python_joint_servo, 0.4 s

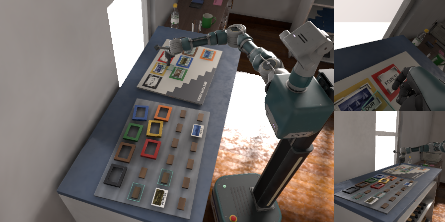R joints 57 82 -68 81 45 -75 102, 473 -646 70, 12 -6 -99, -1 -100 6, 33, tips 15 14 109, 15 80 111, 6 44 75, -10 40 66, -21 39 60. Torso joints 713. Base. Camera 636 698 1144, -8 -65 -75, -99 11 1
arm.servo_j([0.990, 1.425, -1.185, 1.415, 0.784, -1.316, 1.773])
arm.gripper.move(0.033)
arm.move_thumb(0.015, 0.014, 0.109)
arm.move_index(0.015, 0.080, 0.111)
arm.move_middle(0.006, 0.044, 0.075)
arm.move_ring(-0.010, 0.040, 0.066)
arm.move_little(-0.021, 0.039, 0.060)
torso.move(0.713)
base.move(0.000, 0.000, 0.000)

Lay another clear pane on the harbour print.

arm.servo_j([0.986, 1.378, -1.171, 1.372, 0.781, -1.439, 1.935])
arm.move_thumb(0.015, 0.013, 0.109)
arm.move_index(0.015, 0.081, 0.110)
